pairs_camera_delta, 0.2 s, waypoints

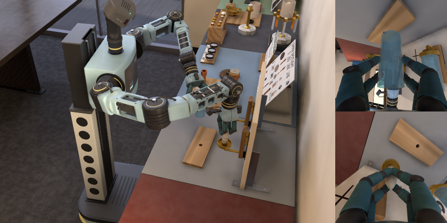R 238 81 1503, 1 79 62, -19 -61 77, 0, tips 19 -4 130, 19 6 131, -19 4 130, -19 -5 130. L 151 -48 1688, 25 94 -25, 95 -19 25, 42, tips 19 29 130, 19 -29 130, -19 -24 130, -19 24 130. Base. Camera 1950, 0 -79 -62

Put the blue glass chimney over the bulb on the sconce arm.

R: position x=+0 y=+1 z=+1 thumb thumb_x=+0 thumb_y=+18 thumb_z=-10 index index_x=+0 index_y=-30 index_z=-20 middle middle_x=+0 middle_y=-28 middle_z=-19 ring ring_x=+0 ring_y=+29 ring_z=-19 | L: position x=+0 y=+0 z=+0 rotation rx=+0.3 ry=-0.2 rz=-0.4 grip=-14 thumb thumb_x=+0 thumb_y=-16 thumb_z=-4 index index_x=+0 index_y=+26 index_z=-8 middle middle_x=+1 middle_y=+18 middle_z=-6 ring ring_x=+1 ring_y=-20 ring_z=-7 | base forward=+0 left=+0 turn_left=+0.0
